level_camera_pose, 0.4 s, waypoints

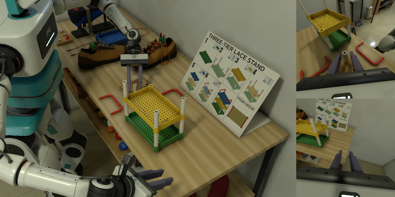R 41 818 596, 64 53 57, 66 0 -75, 30. L -70 916 1159, 2 63 -77, -100 1 -2, 38. Camera 979, -1 64 77, 100 1 0
R510704399564553557566500425030 L483729540502563423400501498038

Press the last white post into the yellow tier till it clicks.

L482729540502563423400500497000
